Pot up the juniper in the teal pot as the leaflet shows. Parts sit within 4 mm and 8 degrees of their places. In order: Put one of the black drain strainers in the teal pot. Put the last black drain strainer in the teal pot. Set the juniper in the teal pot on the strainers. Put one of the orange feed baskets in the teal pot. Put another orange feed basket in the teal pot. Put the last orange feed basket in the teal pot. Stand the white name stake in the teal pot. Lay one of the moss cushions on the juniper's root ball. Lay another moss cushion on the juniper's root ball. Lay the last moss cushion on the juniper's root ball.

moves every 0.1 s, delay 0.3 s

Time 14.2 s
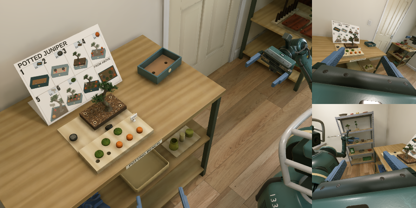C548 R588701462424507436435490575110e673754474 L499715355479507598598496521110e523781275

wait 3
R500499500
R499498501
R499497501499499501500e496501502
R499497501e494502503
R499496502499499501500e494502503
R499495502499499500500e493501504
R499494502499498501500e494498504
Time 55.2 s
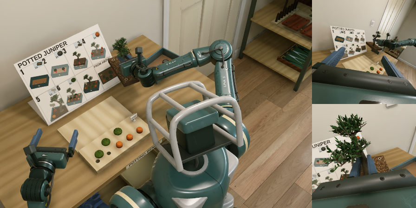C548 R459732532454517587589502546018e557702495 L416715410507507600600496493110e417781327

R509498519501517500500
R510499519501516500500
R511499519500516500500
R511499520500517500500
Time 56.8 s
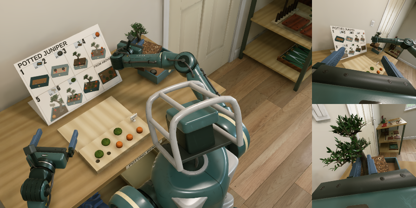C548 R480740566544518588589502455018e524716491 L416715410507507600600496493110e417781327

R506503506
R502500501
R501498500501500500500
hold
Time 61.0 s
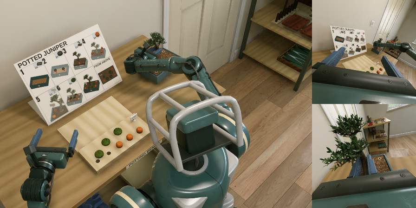C548 R499757571556520580582503443018e534725497 L416715410507507600600496493110e417781327

hold
R500501500500500500523
hold
hold
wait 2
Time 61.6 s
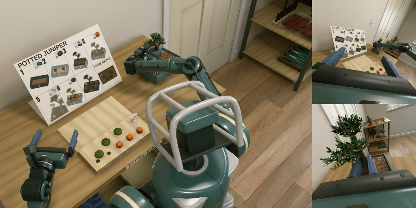C548 R499757571556520581582503443028e534725497 L416715410507507600600496493110e417781327

hold
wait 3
R494499491 L496497495498497500500
R487498482 L490494489496493500500
R483497475500498500500e494492496 L484491482494489500500
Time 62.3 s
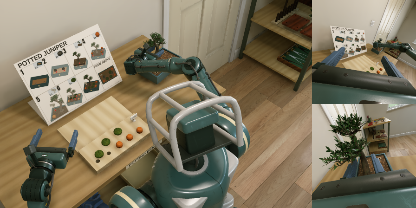C548 R499757571556520581582503443041e534725497 L416715410507507600600496493110e417781327

R485497473499495500500e500489498 L480489478492486500500
R493499473497490500500e517486503 L478487474491485500500
R502501474495485501500e533484507 L477487473490484500500
R513501473495482500500 L477486473490484499500
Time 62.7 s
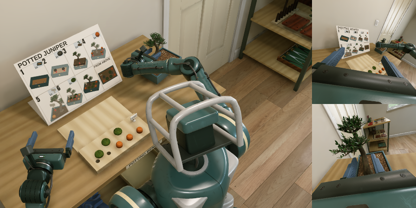C548 R494757563554520582583502444041e533723496 L412712405496513599600496505110e414773320

R520500472495482500500 L478487472490484498500
R526498471495482499500 L478487472491483497500
R529497472496483498500 L477487472491483497500
R525498476497487499500 L477487471491484497500
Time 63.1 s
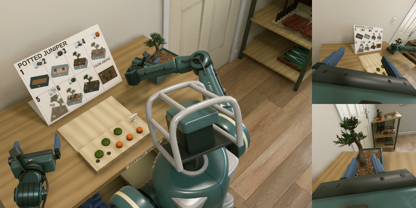C548 R496757551535525590593500464041e550716499 L403707394474527593596497528110e413758309

R517499483498491499500 L478486471491484496500
R509499491 L478487471491483495500
L479486470492483495500
L479487470492484495500
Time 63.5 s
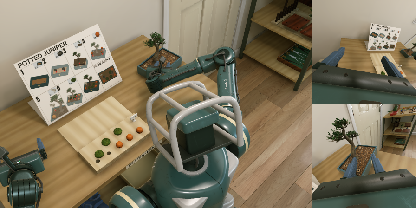C548 R506756540515530594599497485041e569715499 L394701382455540580587498550110e417742298

L478488470492484494500
L479487470493484494500
L480486470493484493500
L482487471494484493500
